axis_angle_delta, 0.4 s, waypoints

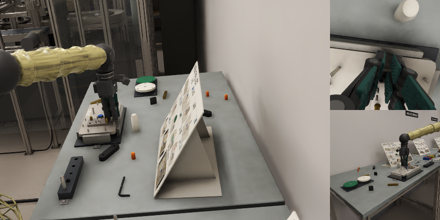R 653 -400 73, 1 0 -100, -62 -79 0, 12. Base. Camera 226 -1653 672, 42 80 -42, 86 -50 -8

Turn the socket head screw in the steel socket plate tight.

position: 0.4 0.9 0.0; rotation: -0.01 0.00 1.00 27.2; gripper: 2.7
base: 0.0 0.0 0.0
